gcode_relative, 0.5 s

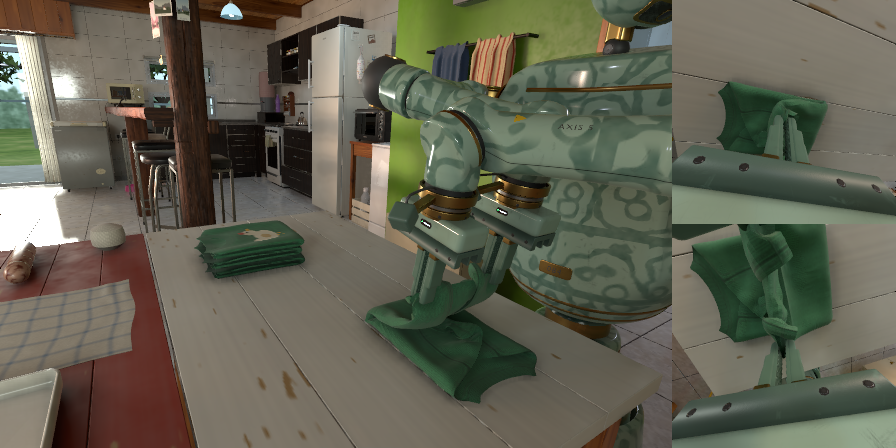R 379 8 104, -1 -17 -98, -8 -98 17, 7. L 515 -7 105, -2 -17 -98, -7 -98 17, 5. Base. Camera 878 304 338, -55 -79 -29, -82 57 2

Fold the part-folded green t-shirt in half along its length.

T1 G91 G1 X0.0 Y-0.3 Z0.0 A0.0 B0.0 C0.0 S5.9
T2 G91 G1 X0.0 Y0.0 Z0.0 A0.0 B0.0 C0.0 S0.0
M100 (base) 0.5 8.8 0.0
